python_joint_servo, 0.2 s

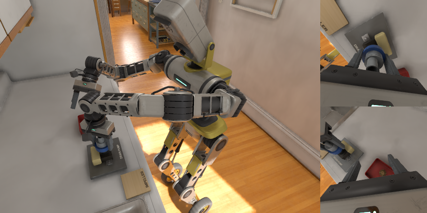R joints 54 44 -30 110 -113 85 6, 522 -179 138, 54 42 -73, 62 -78 1, 80. L joints 113 7 -117 70 -59 78 93, 509 24 83, 0 0 -100, 64 -77 -1, 58. Torso joints 405. Base. Camera 594 566 665, -43 -66 -61, -84 54 1
right.servo_j([0.941, 0.769, -0.521, 1.927, -1.966, 1.483, 0.113])
right.gripper.move(0.080)
left.servo_j([1.978, 0.121, -2.044, 1.213, -1.034, 1.360, 1.623])
left.gripper.move(0.058)
torso.move(0.405)
base.move(0.000, 0.000, 0.000)

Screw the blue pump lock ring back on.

right.servo_j([0.941, 0.769, -0.521, 1.928, -1.967, 1.484, 0.114])
left.servo_j([1.978, 0.132, -2.040, 1.227, -1.039, 1.350, 1.610])
left.gripper.move(0.048)
